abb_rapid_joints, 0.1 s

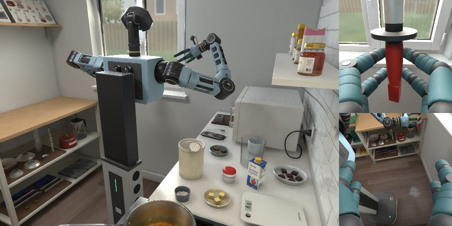R joints 54 46 -16 117 124 -90 71, 363 -100 502, -11 87 -49, 99 6 -12, 112, tips 19 -66 131, 19 66 131, -19 66 131, -19 -66 131. L joints 52 106 -91 132 -50 -53 -135, 472 451 313, 98 21 0, 21 -98 1, 19, tips 19 16 130, 19 -19 130, -19 -18 131, -19 16 131. Torso joints 888. Base. Camera -869 -854 650, 78 54 -33, 57 -82 -1
T_ROB_R: MoveAbsJ [54.4,46.3,-15.5,116.8,123.6,-89.7,71.0], vmax, fine, tool0;
T_ROB_R: g_MoveTo 111.7;
T_ROB_R: Set_thumb [18.6,-65.9,131.2];
T_ROB_R: Set_index [18.6,65.7,131.2];
T_ROB_R: Set_middle [-18.6,65.7,131.2];
T_ROB_R: Set_ring [-18.6,-65.7,131.2];
T_ROB_L: MoveAbsJ [51.8,106.4,-90.7,131.9,-50.3,-53.1,-134.9], vmax, fine, tool0;
T_ROB_L: g_MoveTo 18.5;
T_ROB_L: Set_thumb [18.6,15.5,129.9];
T_ROB_L: Set_index [18.6,-19.2,130.3];
T_ROB_L: Set_middle [-18.6,-18.0,130.9];
T_ROB_L: Set_ring [-18.6,15.7,130.5];
Set_torso [888.0];
Set_base [0.0,0.0,0.0];

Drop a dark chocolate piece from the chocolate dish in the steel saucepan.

T_ROB_R: MoveAbsJ [53.6,46.9,-14.7,116.4,124.1,-90.2,70.2], vmax, fine, tool0;
T_ROB_L: MoveAbsJ [51.8,106.0,-90.3,132.5,-49.4,-53.5,-136.2], vmax, fine, tool0;
T_ROB_L: g_MoveTo 3.6;
T_ROB_L: Set_thumb [18.5,-13.3,113.6];
T_ROB_L: Set_index [18.6,22.8,102.3];
T_ROB_L: Set_middle [-18.6,24.9,101.2];
T_ROB_L: Set_ring [-18.6,-24.3,102.5];
Set_base [-0.1,0.7,0.0];
